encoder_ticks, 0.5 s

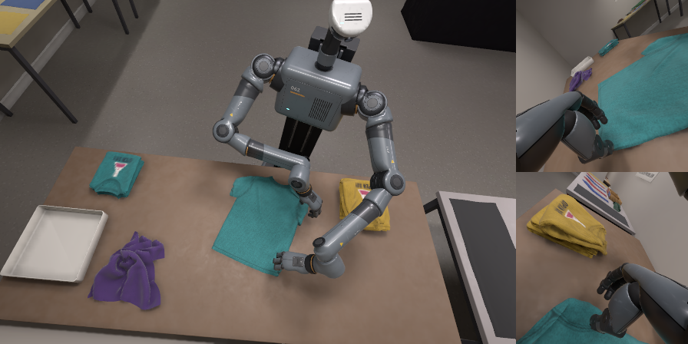R joints 52 24 -76 109 48 -60 13, 391 159 85, -1 -9 -100, 15 98 -9, 37, tips 16 20 123, 26 74 124, 6 74 124, -15 74 121. L joints 53 44 -53 69 105 -57 -59, 654 147 76, 2 -11 -99, -25 96 -11, 30, tips 17 -24 123, 26 -70 125, 6 -70 125, -15 -70 121. Torso joints 701. Base. Camera 877 40 1085, -48 -13 -87, -39 92 7
2644,2315,1183,3290,2595,1365,2192,37,16,20,123,26,74,124,6,74,124,-15,74,121,2648,2549,1441,2828,3238,1404,1380,30,17,-24,123,26,-70,125,6,-70,125,-15,-70,121,701,0,0,2048

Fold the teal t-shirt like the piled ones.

2644,2290,1165,3255,2597,1367,2182,37,16,21,123,26,73,124,6,73,124,-15,74,121,2643,2521,1445,2780,3241,1396,1336,32,17,-23,123,26,-72,125,6,-71,125,-15,-72,121,701,0,0,2048
